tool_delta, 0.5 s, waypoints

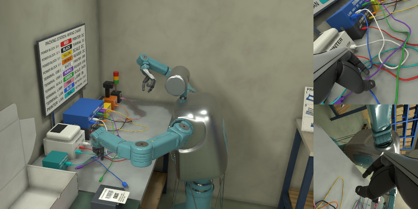R -38 760 2008, -31 82 -49, 85 0 -53, 15, tips 15 26 124, 15 68 125, 6 44 74. L -262 940 1454, 14 98 10, 58 0 -81, 9, tips 15 -30 124, 15 -64 126, 7 -44 75. Base. Camera 974, 2 40 92, 100 -4 0

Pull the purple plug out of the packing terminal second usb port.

R500500500500500500501t500500500i500499500m500500500 L499500504500500500493t500495500i501505500m500500500 B500500500
